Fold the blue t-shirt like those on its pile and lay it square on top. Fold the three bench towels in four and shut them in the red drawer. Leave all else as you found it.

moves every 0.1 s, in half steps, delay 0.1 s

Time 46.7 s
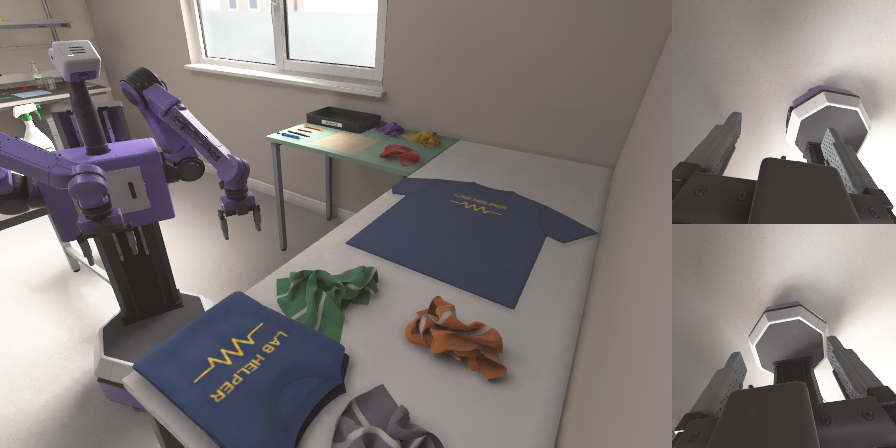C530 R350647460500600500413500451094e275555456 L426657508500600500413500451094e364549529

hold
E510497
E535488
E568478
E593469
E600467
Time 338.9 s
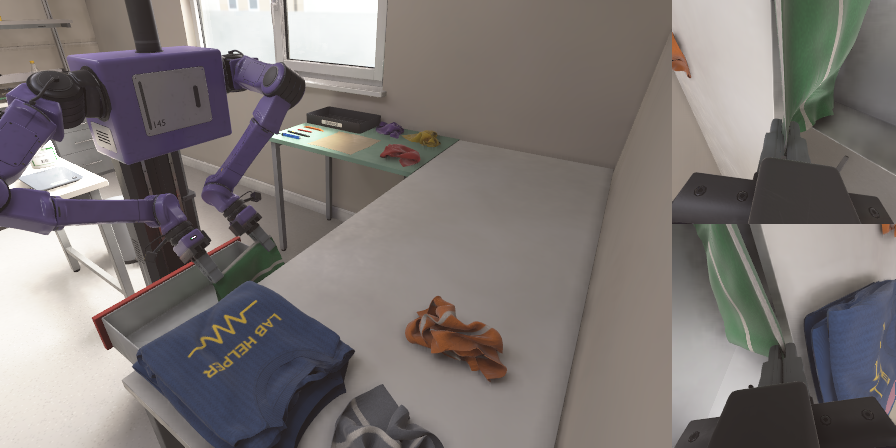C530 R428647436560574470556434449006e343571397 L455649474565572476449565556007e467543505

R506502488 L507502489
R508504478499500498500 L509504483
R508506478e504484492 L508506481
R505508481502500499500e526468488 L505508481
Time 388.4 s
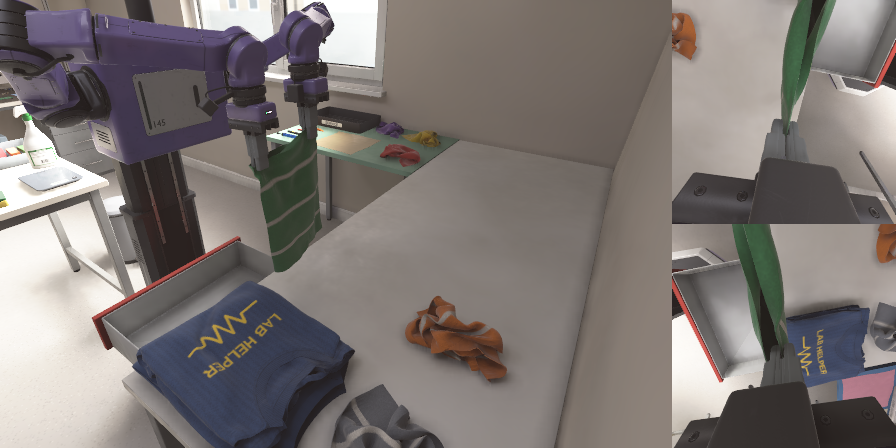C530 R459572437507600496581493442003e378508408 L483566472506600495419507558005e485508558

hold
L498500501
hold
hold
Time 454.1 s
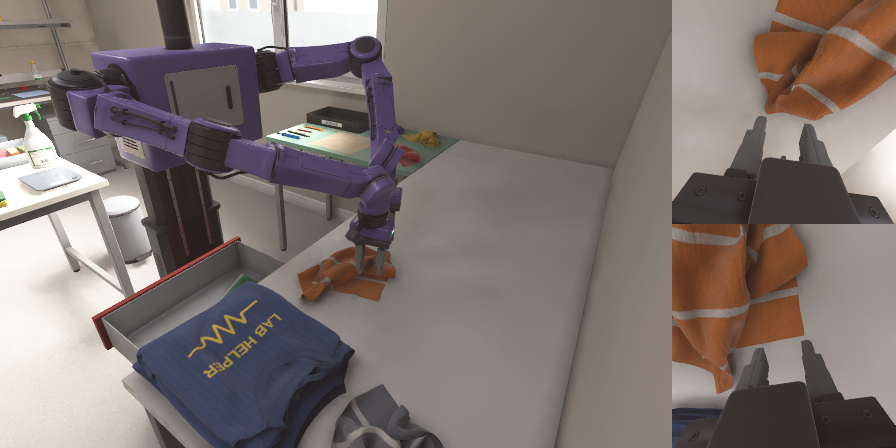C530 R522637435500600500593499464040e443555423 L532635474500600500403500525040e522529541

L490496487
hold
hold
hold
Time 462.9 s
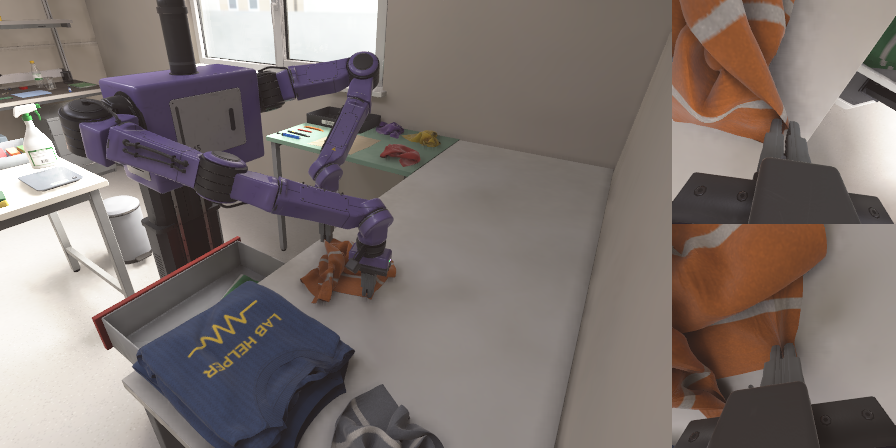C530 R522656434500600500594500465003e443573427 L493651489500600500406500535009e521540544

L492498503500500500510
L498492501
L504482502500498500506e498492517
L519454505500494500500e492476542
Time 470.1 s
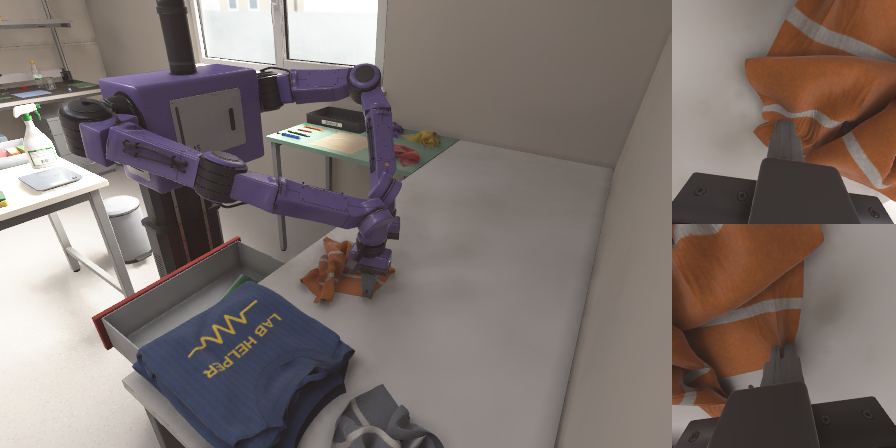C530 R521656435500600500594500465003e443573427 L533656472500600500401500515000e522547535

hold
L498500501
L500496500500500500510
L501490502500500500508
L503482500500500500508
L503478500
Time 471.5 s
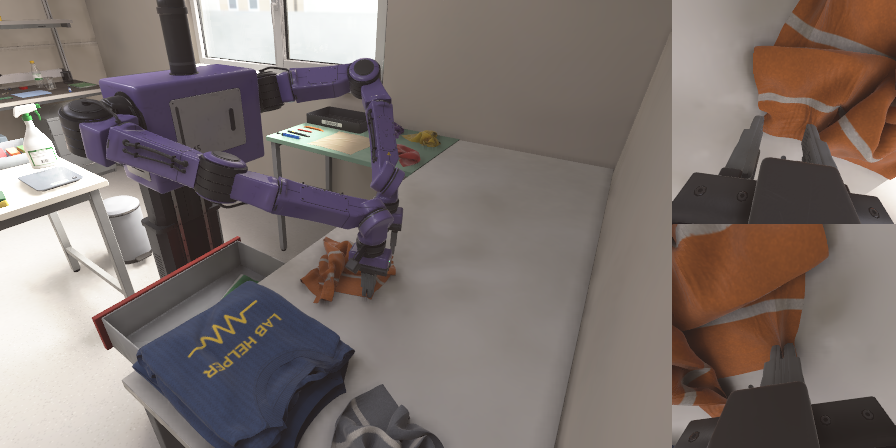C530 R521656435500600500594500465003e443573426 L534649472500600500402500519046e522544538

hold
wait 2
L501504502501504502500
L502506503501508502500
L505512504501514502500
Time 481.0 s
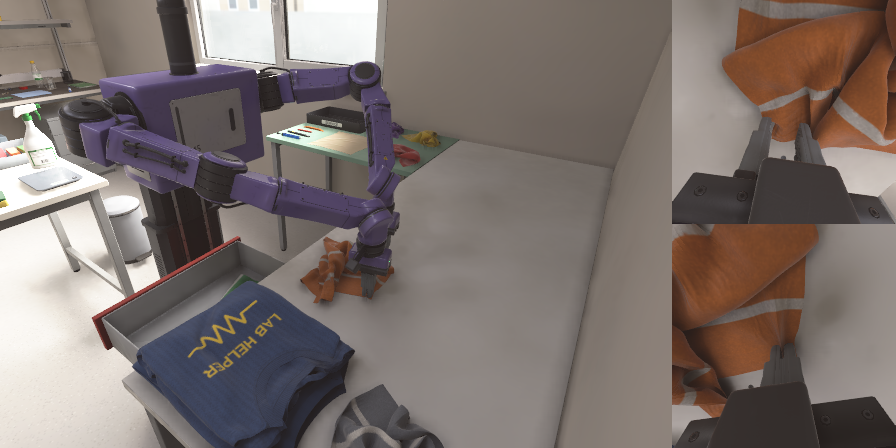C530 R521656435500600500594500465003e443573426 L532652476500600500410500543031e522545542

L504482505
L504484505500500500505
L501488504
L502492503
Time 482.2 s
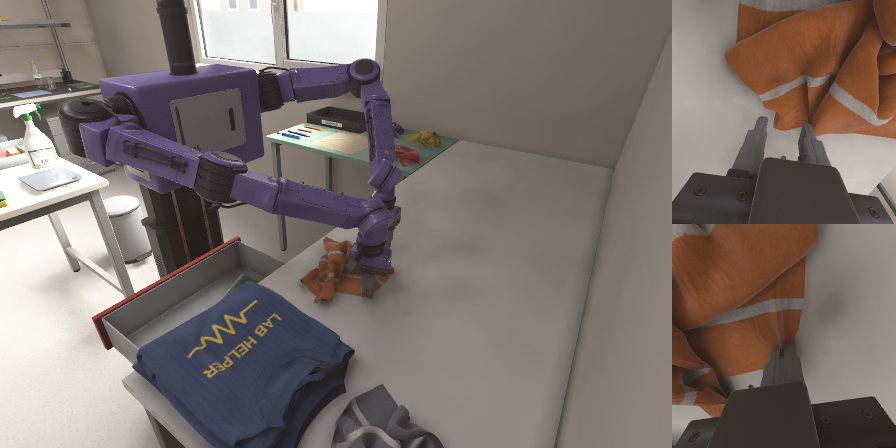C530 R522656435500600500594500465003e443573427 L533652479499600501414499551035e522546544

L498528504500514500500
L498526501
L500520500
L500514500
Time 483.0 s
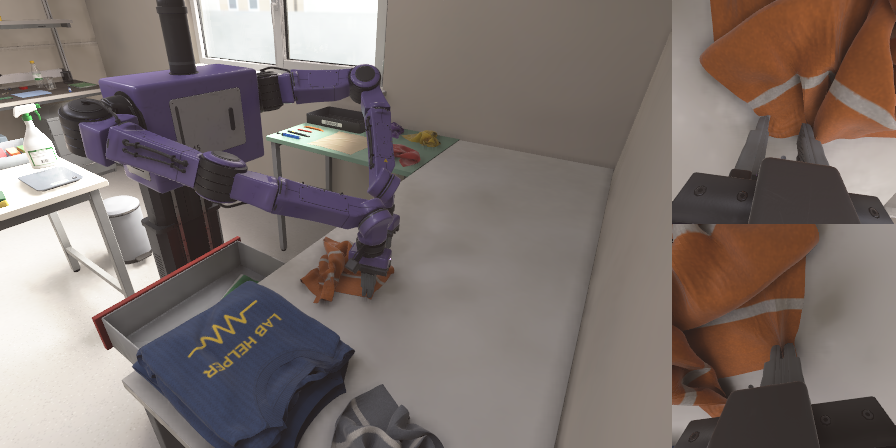C530 R521656435500600500594500465003e443573427 L533656479500600501416499555035e522548543

L498506501500500500490
L497506502500500500490
L497506502500500500490
hold
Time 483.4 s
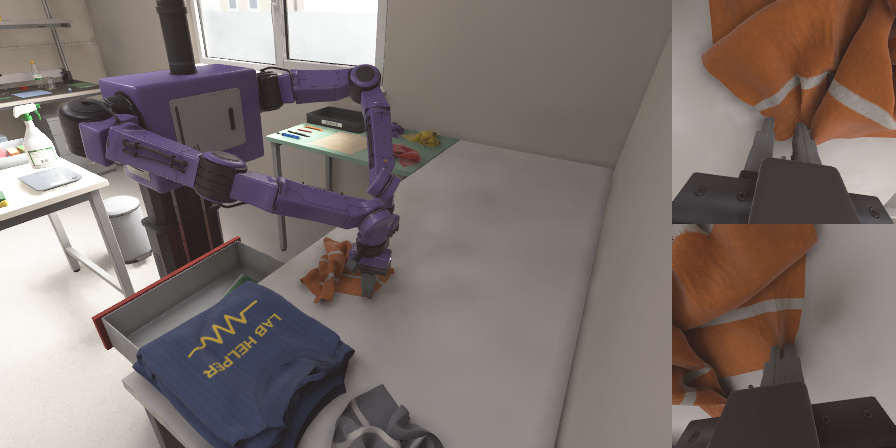C530 R521656435500600500594500465003e443573427 L532656479499600500416499555015e522548543

L497506502502500499496
hold
L497506502502500499496
hold
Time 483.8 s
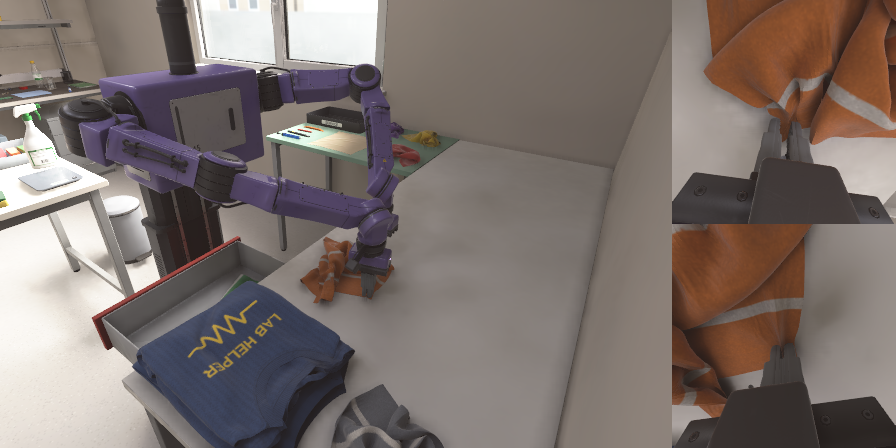C530 R521656435500600500594500465003e443573427 L532656479500600501416499555005e522548543

L498506504500500500495
hold
hold
hold
hold
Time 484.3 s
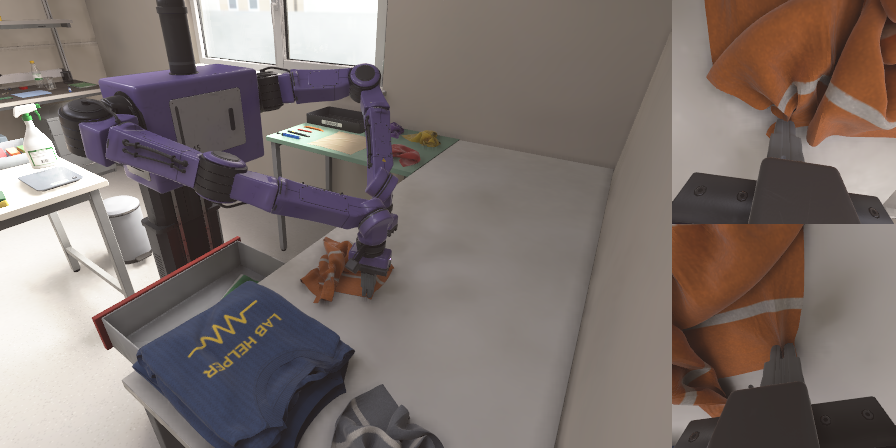C530 R521656435500600500594500465003e443573427 L531656480500600500416500555000e522548544

hold
R498500497500502500500 L503506500
R495496491500504500500 L507506499
R493492485500506500500 L513506497
R491490482500508500500 L522506496
R490492477500510500500 L528506494
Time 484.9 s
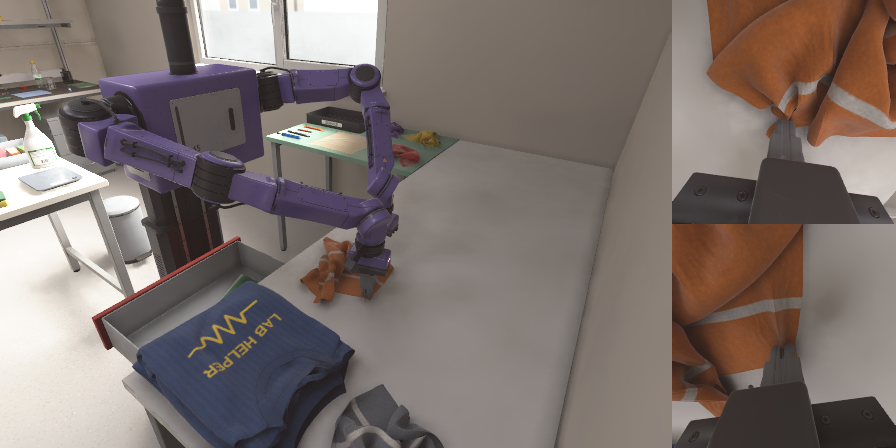C530 R520655433500600500593500463003e442571422 L533656479500600500416499555000e522548543

R486494473500510500500 L531506491
R487498470501510502500 L533506490
R484498469501508502500 L533506490
R485500468501510502500 L534506491
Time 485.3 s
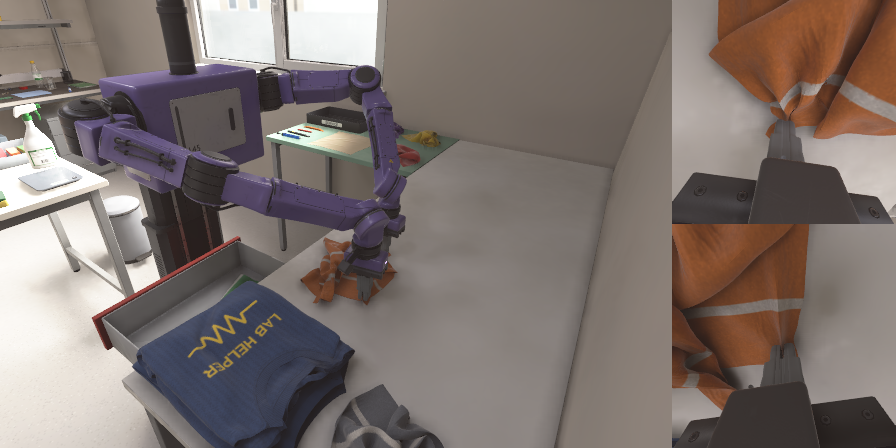C530 R518654428500600500590500457003e440569416 L538656478499600500417499555000e522549541

R484500467500510500500 L534506491
R486502465500510500500 L534506491e499514493
R487500467500508500500 L534506491
R488500469500508500500 L532506493
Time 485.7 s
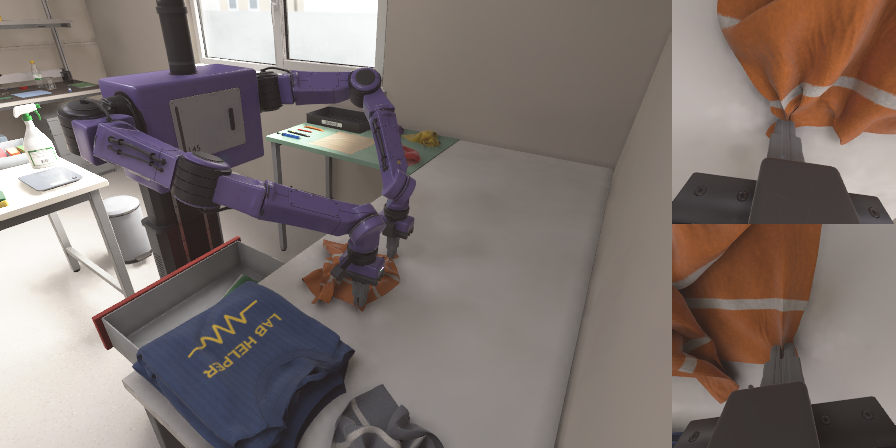C530 R515654422500600500588500452003e438568410 L543656476499600500417499555000e522551539

R488500471500508500500 L528506494
R490502477 L524506494
R494502482501504502500 L516506495
L510506497
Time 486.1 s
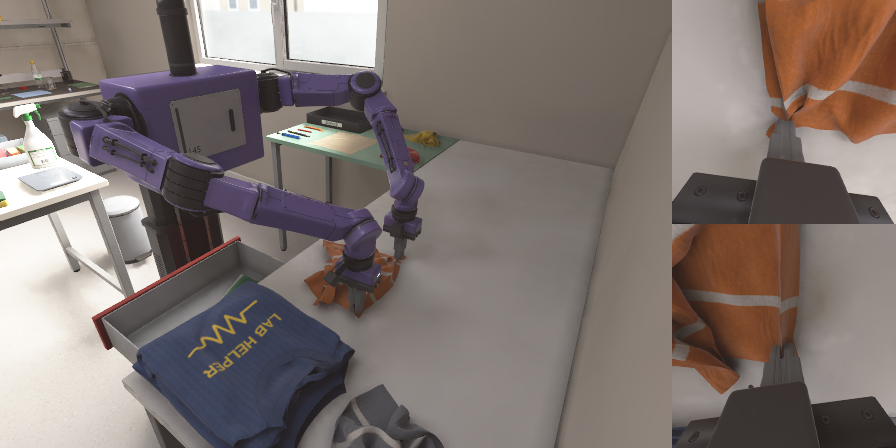C530 R513654418500600500586500448003e436567406 L548656475499600501417499555000e522553537

hold
hold
R500500500
hold
hold
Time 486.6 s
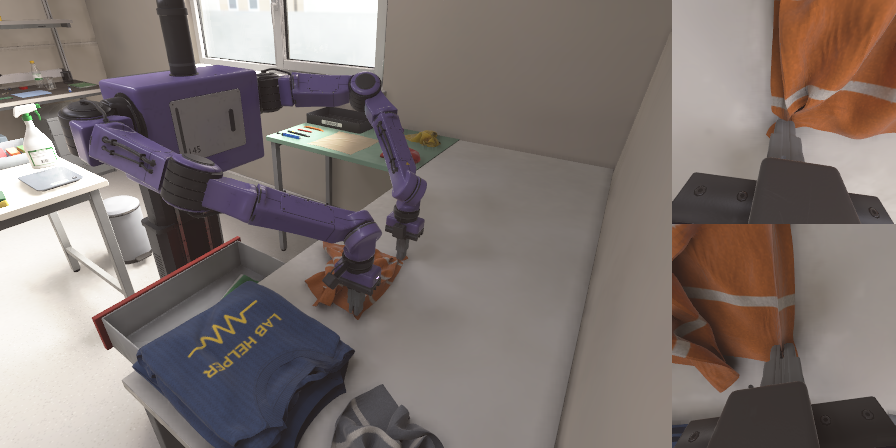C530 R513654417500600500585500448003e436567406 L549656474500600501417499555000e522553537

L501500502
R501500502 L500494503
R501500504 L497486502
R502500509e497506502 L490478500499500498500
R500500510499500498500 L471480502
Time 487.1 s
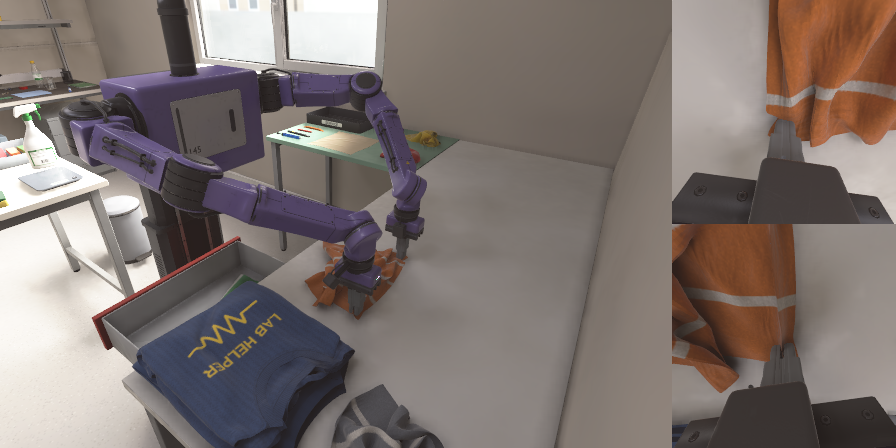C530 R513654417500600500585501448003e436567406 L548655475500600501416499555000e522551538

R499500508499498498500 L452488504e499482516
R499500508 L446502506e500490513
R499500506500498500500 L452510507e500498510
L466518506e501506504
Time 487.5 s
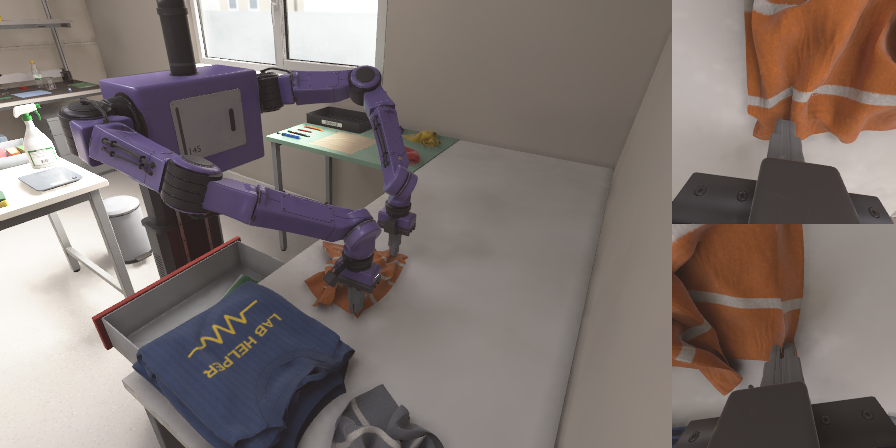C530 R513654419500600500586500449003e436567406 L541653475501600500416500555000e522548541

L475522507
R495500504500498500500 L473518511
R492500506 L468510517
R491500507500498500500 L460504523
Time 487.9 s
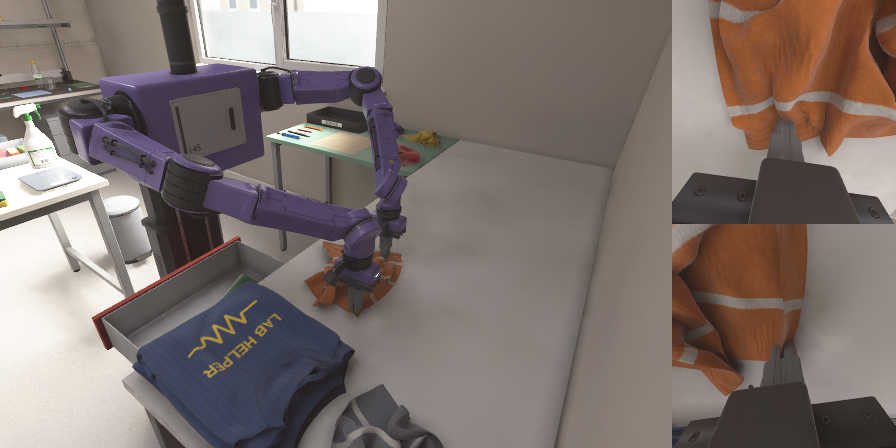C530 R513654419500600500586500450003e436567406 L536656477500600500416500555000e522549542

R491500507500498500500 L458506527
R491500507500496500500 L458506527
R491500507 L458504527501500502510
R491500507 L462498527501500502507
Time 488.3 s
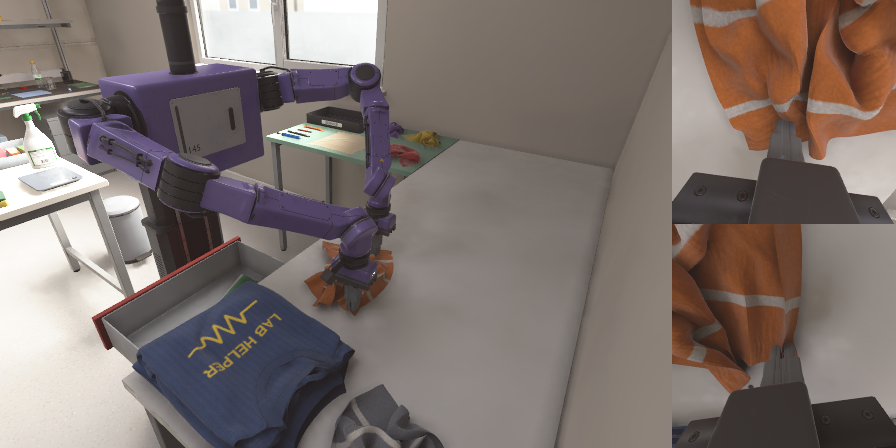C530 R511654421500600500587500451003e435566404 L529656481501600500417501555002e522547545

R494500505500498500500 L470492520501500502505
L486478511e497490525
L503466500500500500512
L523462487
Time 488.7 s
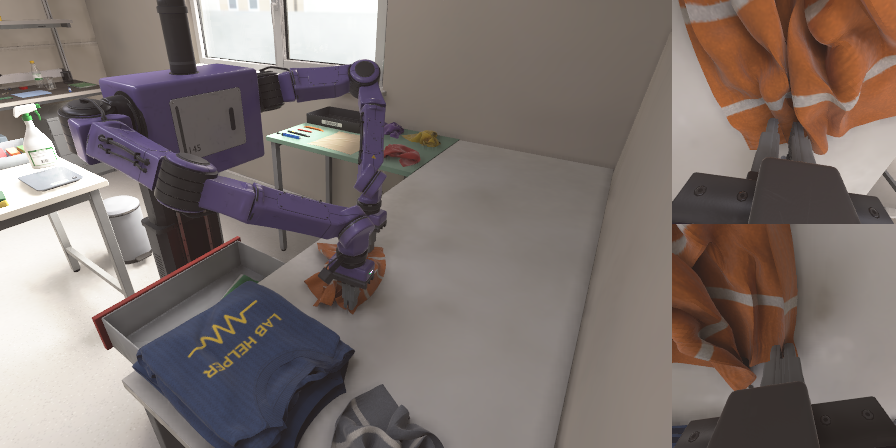C530 R510654422500600500588500452003e435566404 L524654484500600500416500555026e522545549

L537468476500500500509
L544474471
L542480473500500500504
R498500501 L532484480
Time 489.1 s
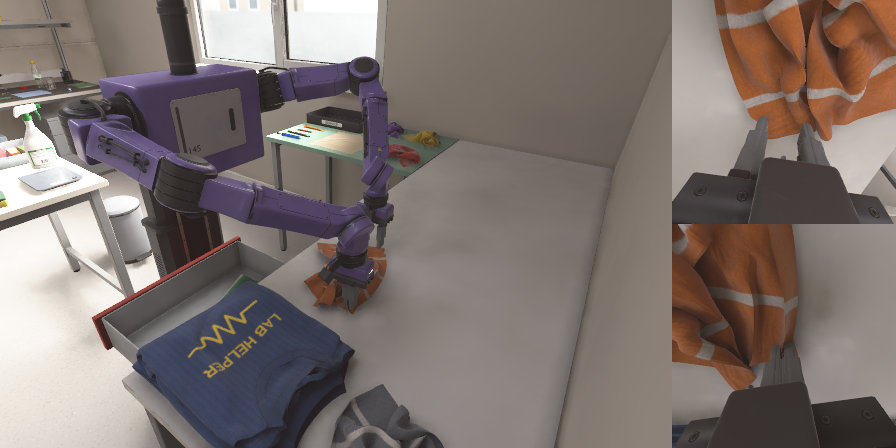C530 R510654422500600500588500452003e435566403 L530648480500600500416500555040e522543547

L523488487
L512492493
hold
hold
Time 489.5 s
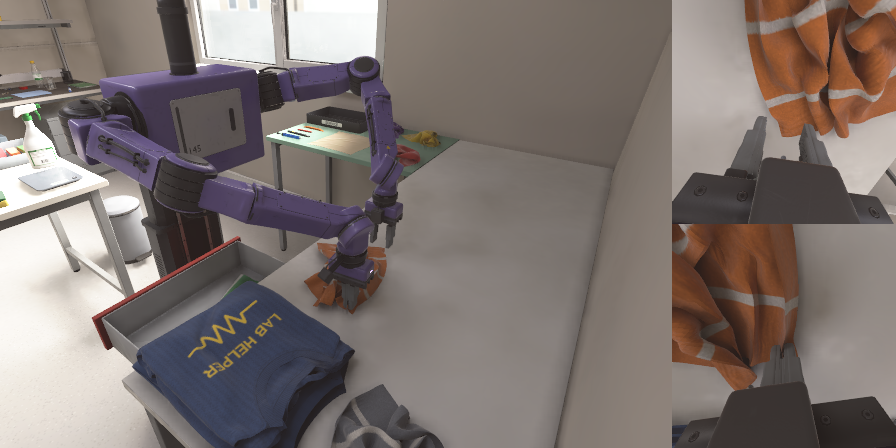C530 R510654422500600500588500452003e435566403 L534646478500600500416500555040e522543545

hold
L498502501500496500500
L498502504500490500497
L496504505500484500500
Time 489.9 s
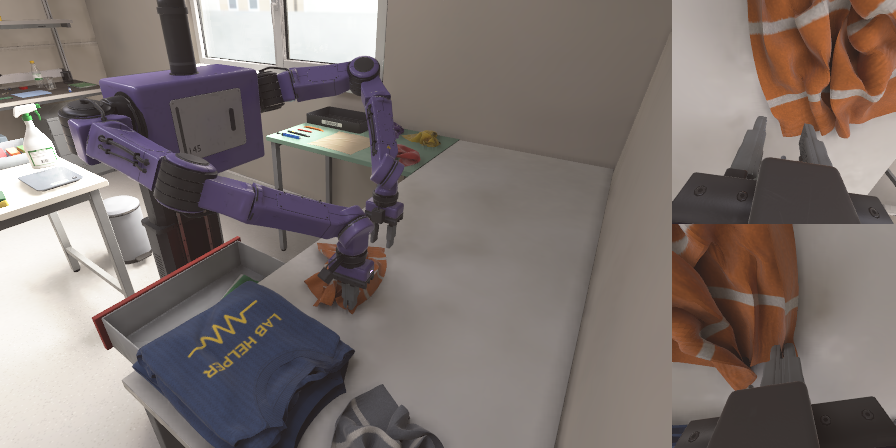C530 R510654422500600500588500452003e435566403 L534646478500600500415500553037e522543545

L496504508500478500500e499500506
L493508511500472500500e499500506
L493510511500466500497e500500503
L492512509500464500500
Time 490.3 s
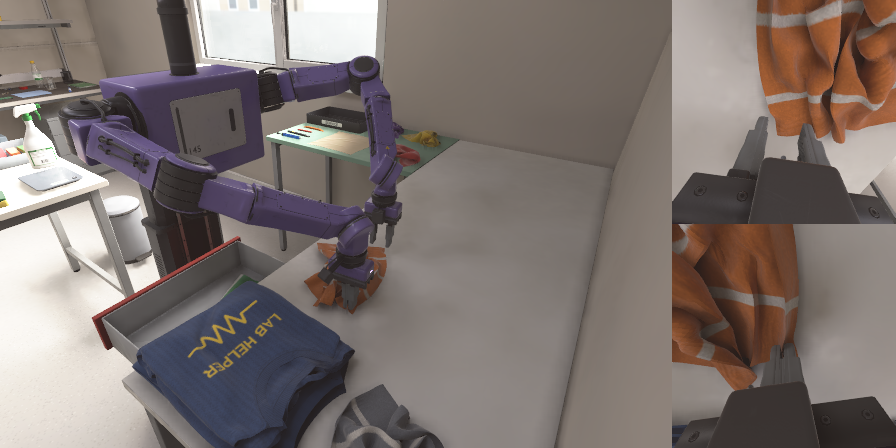C530 R510654422500600500588500452003e435566403 L533648480500600500408500539034e521543546

L492514506500464500500
L492516506500464500500
L494518505500466500497e502508496
L495520506500470500500
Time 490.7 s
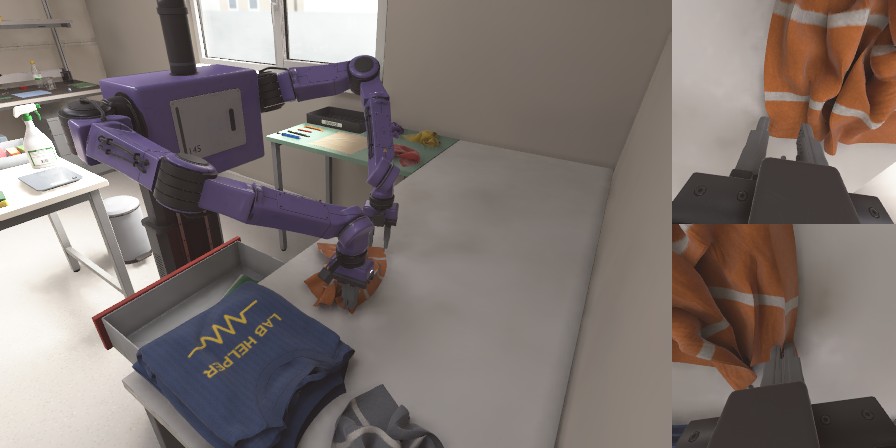C530 R510654422500600500588500452003e435566403 L532651481500600500401500515031e522543545

L495522506500476500500
L495524504500484500500
L494524499
L494520499
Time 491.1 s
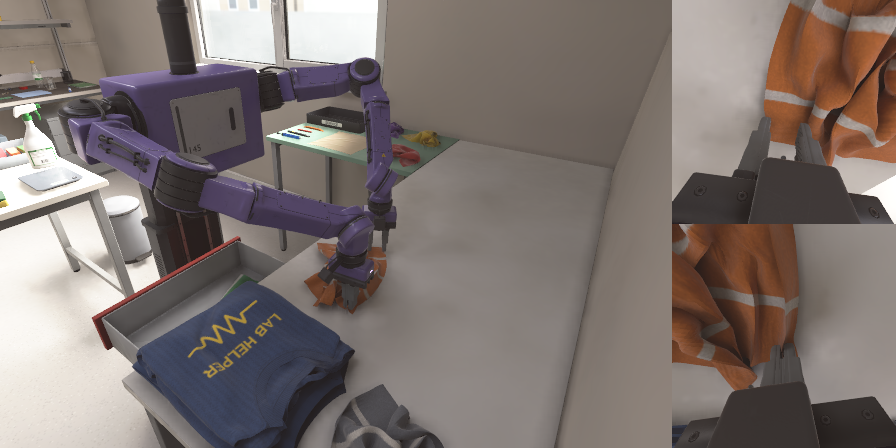C530 R510654422500600500588500452003e435566403 L531654481500600500400500506031e522544544

L493514501
L496508501
L496504501
hold
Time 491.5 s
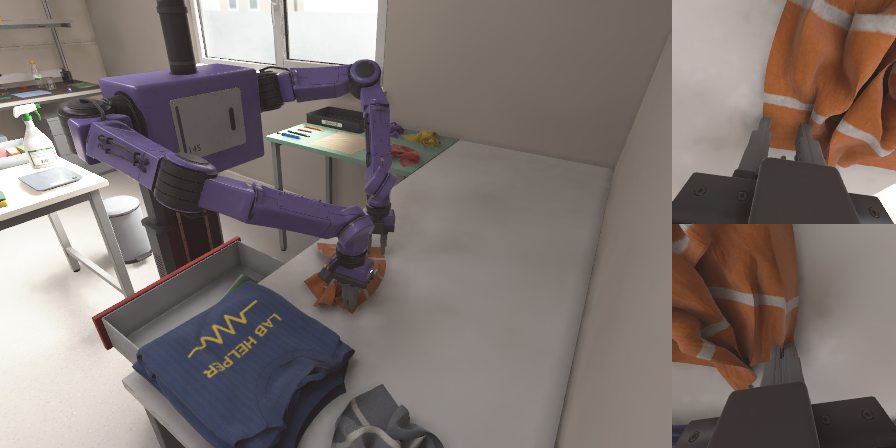C530 R510654422500600500588500452003e435566403 L530656481500600500400500506031e522545543

hold
hold
L498504501500500500494
hold
hold
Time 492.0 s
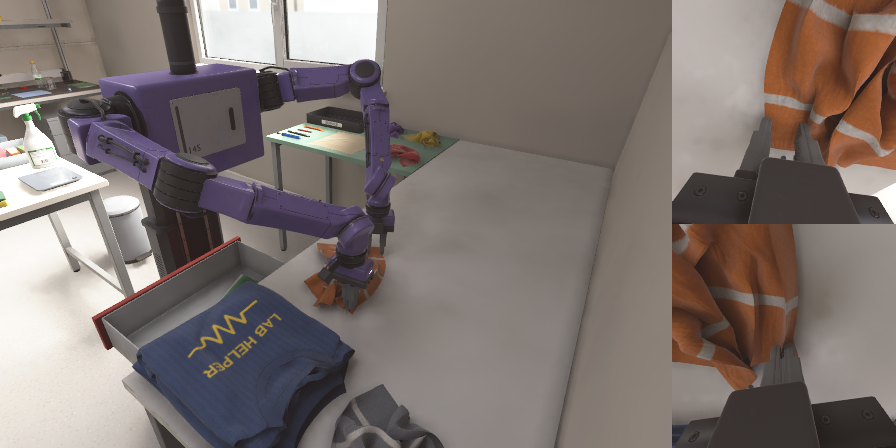C530 R510654422500600500588500452003e435566403 L530656481500600500400500506025e522545543

L500504500
L500504500500500500495
hold
L500504500502500499494
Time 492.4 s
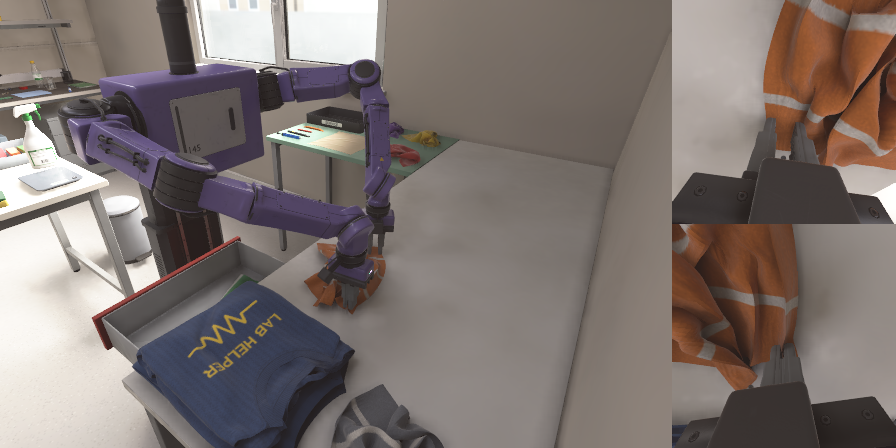C530 R510654422500600500588500452003e435566403 L530656481500600500400500505020e522545543

hold
hold
hold
L501504502500502500495
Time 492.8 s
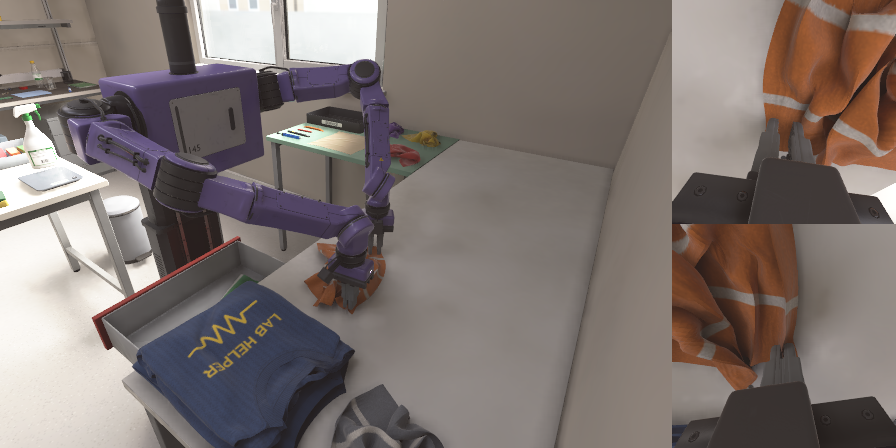C530 R510654422500600500588500452003e435566403 L530656481500600501400500505014e522545543

hold
hold
L500504500500500500500
L501504502500500500497
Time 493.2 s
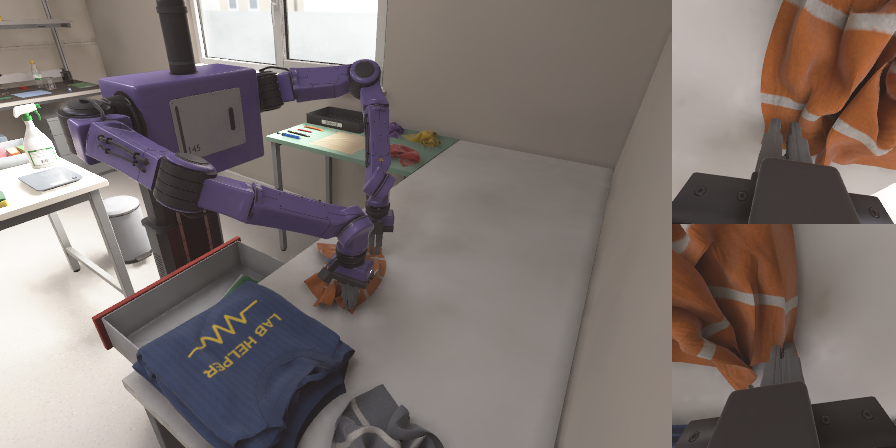C530 R510654422500600500588500452003e435566403 L530656481500600500400500506010e522545543

hold
L501504502500500500495
hold
hold
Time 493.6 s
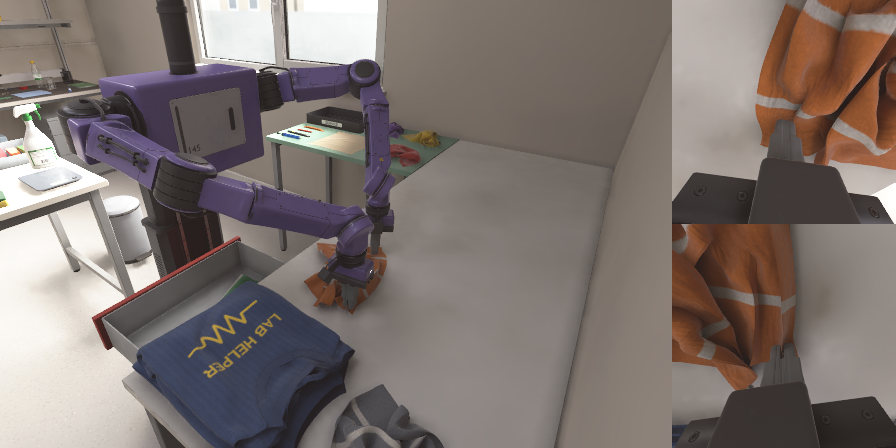C530 R510654422500600500588500452003e435566403 L530656481500600500400500506000e522545543

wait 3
L503500500
L504494502
L508488504
L511484504
L516490505
R499500498 L521500507
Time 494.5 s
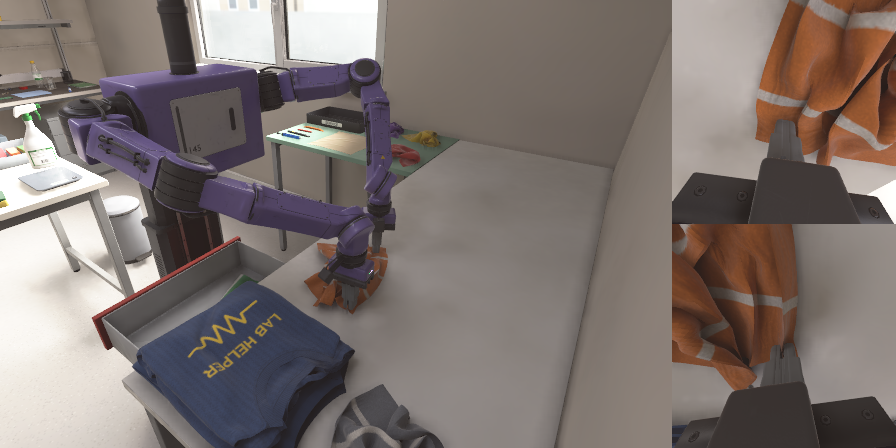C530 R510654422500600500588500452003e435566403 L532654482500600500400500506000e522544544

R500500497500502500500 L518512507
R504500495500504500500 L512518503
R505500494 L515516493500508500500
R507500492500504500500 L525508483500518500500e501516489
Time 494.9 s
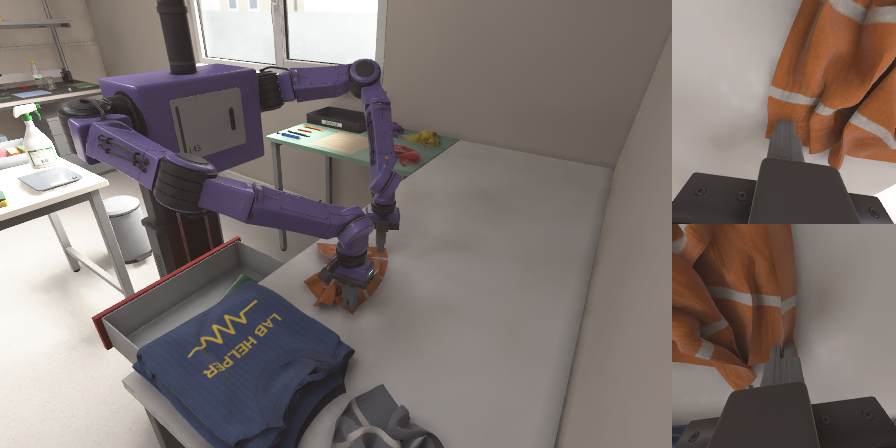C530 R510654421500600500587500451003e435566404 L534656483500600500400500506000e522545544

R508500491500504500500 L533506477500524500500e502522483
R511502491500506500500 L539506475500526500500e502524483
R513502490 L540506474500528500500
R513502490500504500500 L540506474500528500500
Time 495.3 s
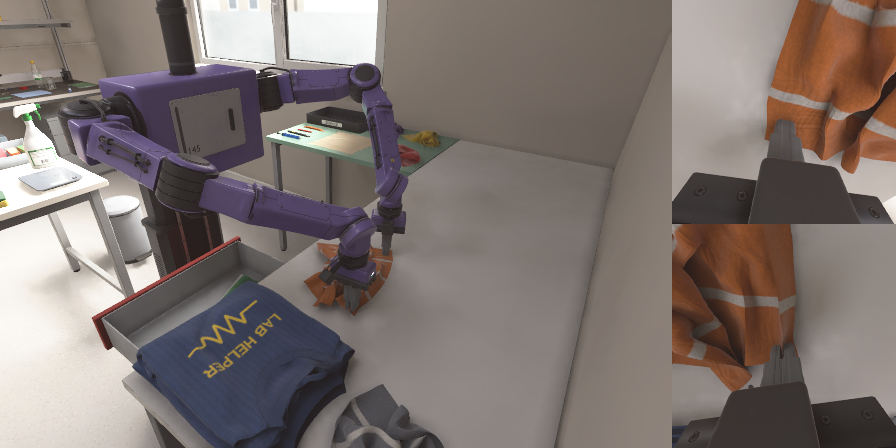C530 R511654420500600500586500449003e436566405 L540656479500600500402500520000e522549541

R511500491500504500500 L539506475500528500500
R511500491500504500500 L539506475500528500500
R511500489500506500500 L542506475500528500500
R510502490 L539504475500528500510
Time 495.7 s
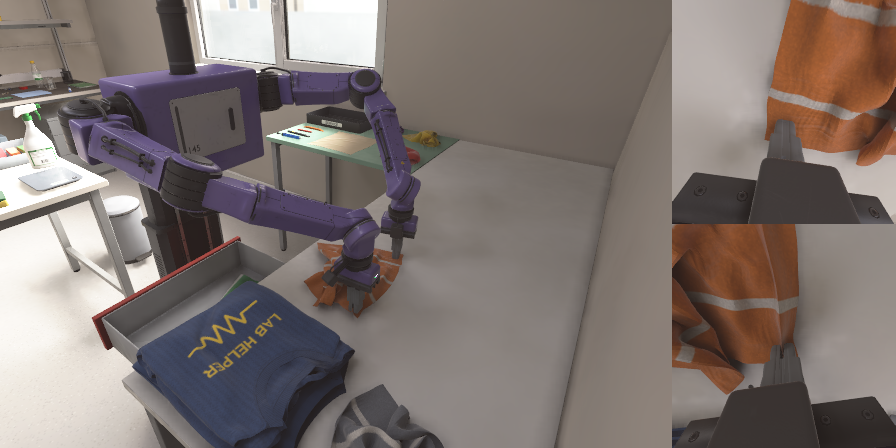C530 R513654418500600500585500447003e437567407 L547656474500600500407500537000e522552536

R509502493500504500500 L532496480500522500508
R506500495 L520488487499516498518
L506476495499510498500
L492468499499506498520
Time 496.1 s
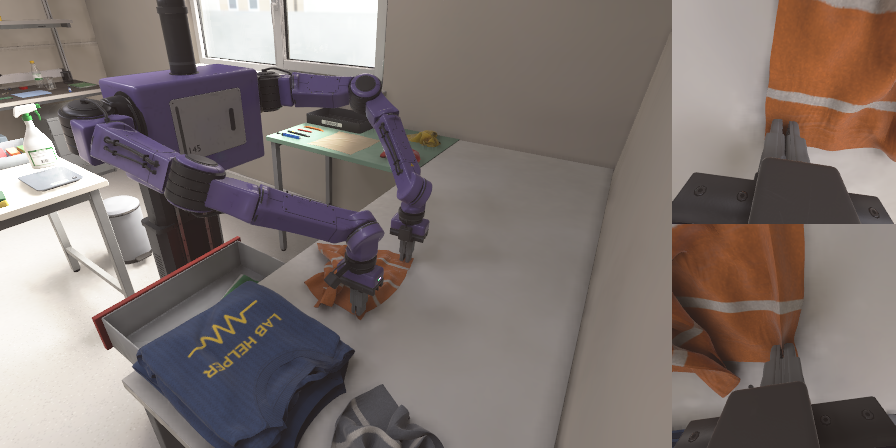C530 R515654417500600500583500445003e437568408 L552655471500600500412500548020e522553534

L481468502500504500500
L476474506500504500506
L481480505e501488517
L485488504502504499500e500492513
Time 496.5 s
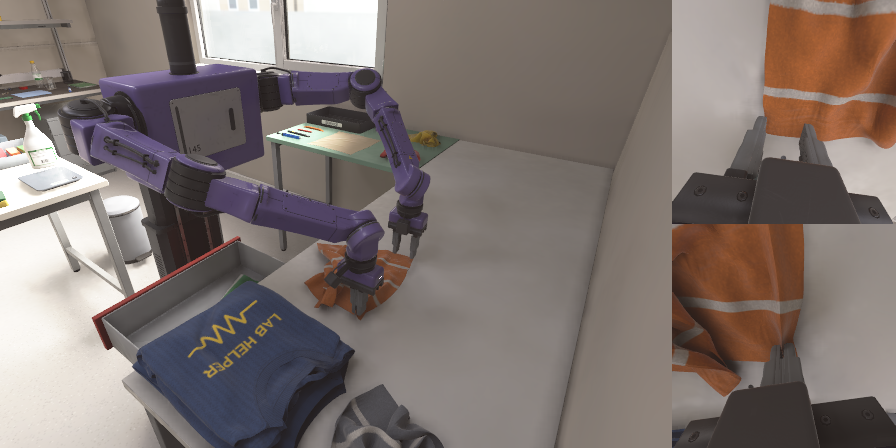C530 R515654417500600500583500445003e437568408 L549650472500600500414500551040e522549537

L491492502
R500500500
hold
hold
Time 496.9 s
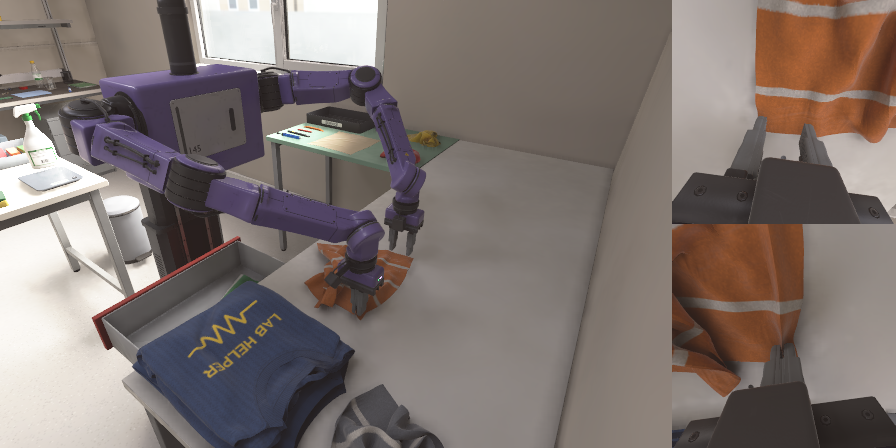C530 R515654417500600500583500445003e437568408 L547649472501600501415500552040e522548538

hold
L500504500
L500506500500498500500
L500510500
L498514501500496500500
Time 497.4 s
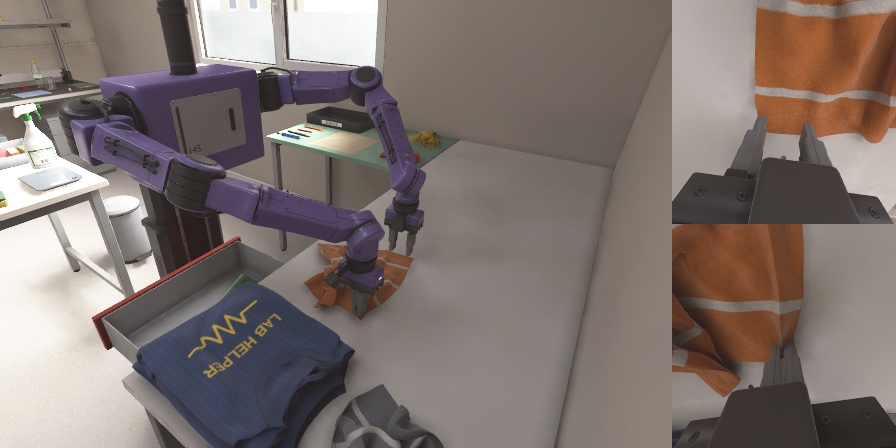C530 R515654417500600500583500445003e437568408 L547649472501600501414500552040e522549538

L497518500500496500500
L497520500500494500500
L497520500500494500500
L498520501
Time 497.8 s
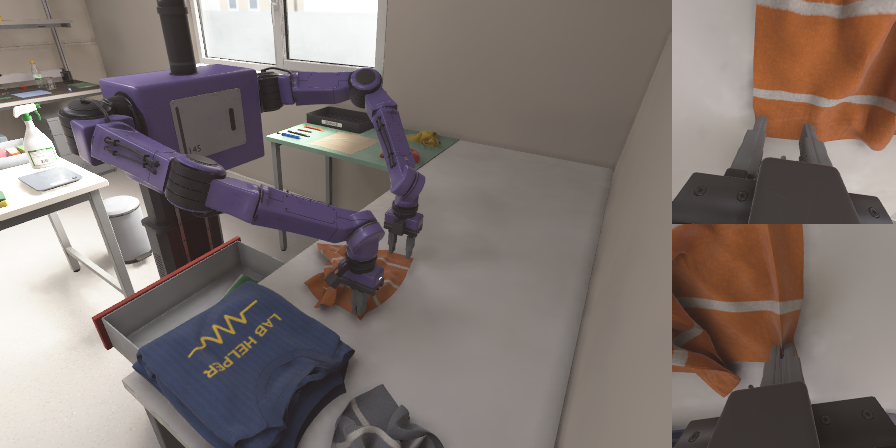C530 R515654417500600500583500445003e437568408 L547652472501600501413500549040e522550536

L498520501500496500500
L498518501498496501500
L499514498498496501500
L499510498
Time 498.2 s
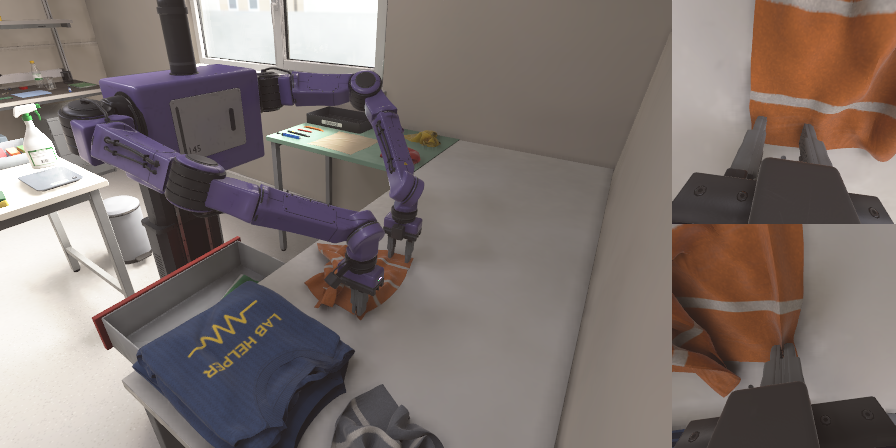C530 R515654417500600500583500445003e437568408 L547656472500600500412500547040e522552535

hold
hold
hold
L498506501500500500493
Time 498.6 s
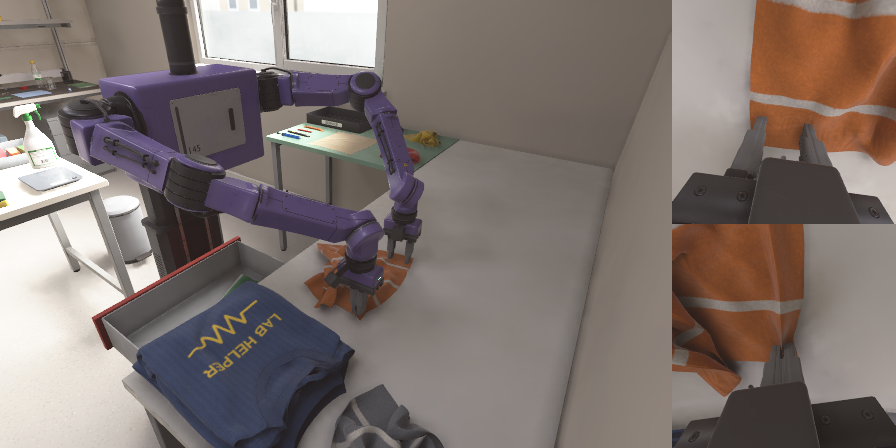C530 R515654417501600500583499445003e437568408 L547656472500600500411500546040e522552535

hold
hold
hold
L498506501501500502494
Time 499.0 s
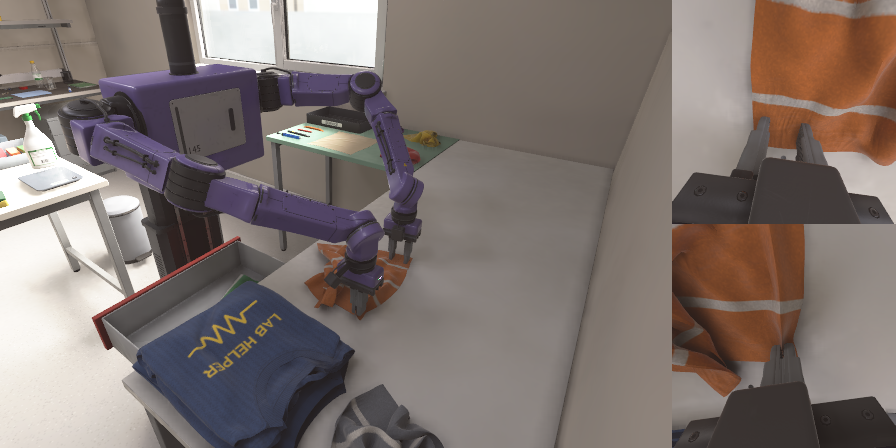C530 R515654417500600500583500445003e437568408 L547656472501600500411500546033e522552535

hold
hold
L498506501500500500500
L498506501500500500494
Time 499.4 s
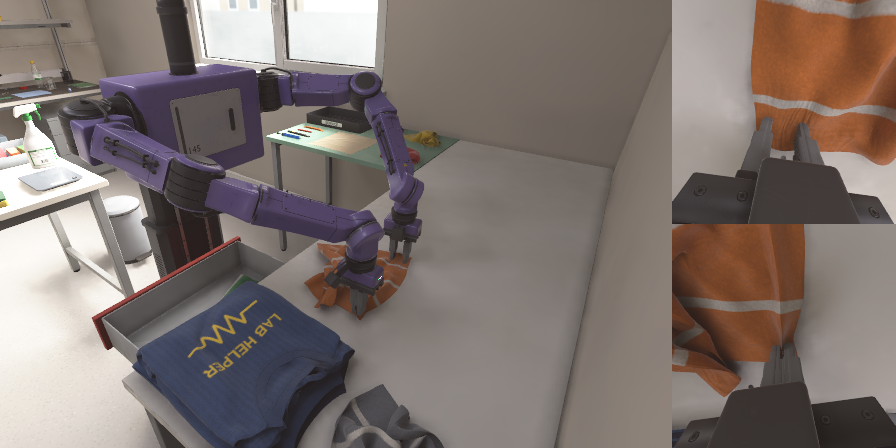C530 R515654417500600500583499445003e437568408 L547656472500600500411500546027e522552535

hold
hold
hold
L498506501500500500494
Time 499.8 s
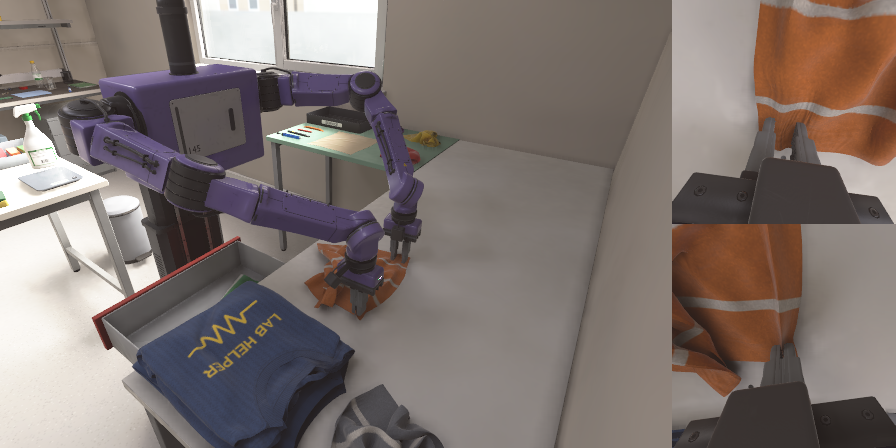C530 R515654417500600500583499445003e437568408 L547656472501600500411500546022e522552535

hold
hold
hold
L498506501501500502494
hold
